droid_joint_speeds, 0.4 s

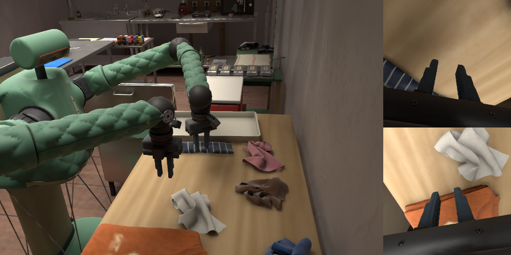R joints -35 116 44 121 111 -84 -33, 619 -380 182, 0 0 -100, 98 -18 0, 24. L joints 108 16 -101 98 -74 82 19, 715 -127 126, 0 0 -100, -87 -50 0, 31. Torso joints 506. Base. Camera 799 -1164 746, -10 88 -46, 99 9 -4

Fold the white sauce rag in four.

[0.10, -0.06, -0.11, 0.00, -0.03, 0.05, -0.05, 0.78, 0.00, 0.00, 0.00, 0.00, 0.00, 0.00, 0.00, 0.72, 0.003, 0.000, 0.000, 0.000]
